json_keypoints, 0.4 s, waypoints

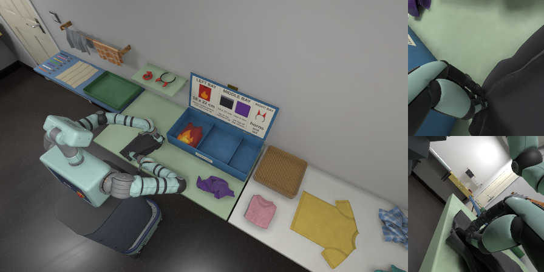R 298 33 28, 6 57 -82, 9 81 58, 0, tips 14 38 103, 18 47 106, 2 42 103. L 506 -58 28, 29 23 -93, 11 96 26, 0, tips 14 -36 102, 17 -48 105, 3 -42 103. Base. Camera -83 -767 1385, 48 28 -83, 51 -86 1
{"right": {"points": [290.5, -35.8, 125.8, 297.1, 24.8, 21.9, 298.9, 41.0, 33.5], "thumb": [13.5, 38.4, 102.7], "index": [17.6, 47.1, 105.5], "middle": [1.9, 42.2, 103.3]}, "left": {"points": [471.4, -85.0, 140.3, 506.8, -48.4, 31.1, 504.6, -67.5, 25.8], "thumb": [14.3, -36.4, 102.4], "index": [17.4, -47.5, 105.2], "middle": [2.8, -42.1, 102.8]}, "base": [0.0, 0.0, 0.000]}

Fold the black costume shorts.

{"right": {"points": [291.4, -32.8, 128.1, 297.3, 24.5, 22.3, 299.1, 41.1, 33.3], "thumb": [12.9, 31.3, 104.9], "index": [17.5, 48.2, 105.7], "middle": [3.3, 47.4, 105.5]}, "left": {"points": [471.3, -84.7, 140.3, 507.0, -47.0, 31.5, 504.5, -69.2, 25.5], "thumb": [12.3, -29.4, 104.6], "index": [18.2, -49.7, 105.3], "middle": [3.9, -49.3, 105.0]}, "base": [0.0, 0.7, 0.000]}
